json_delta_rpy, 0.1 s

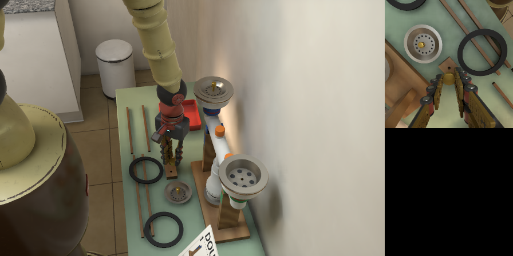R 459 108 75, -1 -1 -100, -79 62 0, 22. Camera 351 -675 1011, 15 69 -71, 98 -19 2

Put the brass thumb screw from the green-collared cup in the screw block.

{"arm": {"position": {"x": -1.3, "y": -1.2, "z": -3.7}, "grip": 0.11}}
